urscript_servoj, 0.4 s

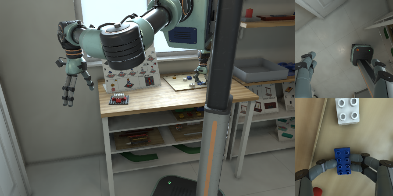R joints -40 56 53 94 -40 -23, 81 -680 8, 0 0 -100, 88 -48 0, 26, tips 0 -23 129, 12 19 130, -12 20 130. L joints -8 79 126 77 -90 125, 367 396 336, 0 0 -100, 0 -100 0, 126, tips 0 75 145, 12 -74 147, -12 -74 147. Torso joints 853. Base. Camera -182 1078 717, 34 -84 -43, -93 -37 -1
servoj([-0.6915, 0.9724, 0.9192, 1.6394, -0.6901, -0.4025]) # right
rq_move(203) # right
set_thumb([0.000, -0.023, 0.129]) # right
set_index([0.012, 0.019, 0.130]) # right
set_middle([-0.012, 0.020, 0.130]) # right
servoj([-0.1363, 1.3791, 2.1941, 1.3369, -1.5711, 2.1807]) # left
rq_move(0) # left
set_thumb([0.000, 0.075, 0.145]) # left
set_index([0.012, -0.074, 0.147]) # left
set_middle([-0.012, -0.074, 0.147]) # left
set_torso([0.853])
set_base([0.000, 0.000, 0.0000])

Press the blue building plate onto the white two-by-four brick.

servoj([-0.9816, 1.2251, 1.2507, 1.7233, -0.5550, -0.0280]) # right
rq_move(234) # right
set_thumb([0.000, -0.013, 0.124]) # right
set_index([0.012, 0.012, 0.127]) # right
set_middle([-0.012, 0.013, 0.127]) # right
servoj([-0.1286, 1.3645, 2.1915, 1.3298, -1.5854, 2.1762]) # left
set_base([0.000, 0.000, 0.0002])
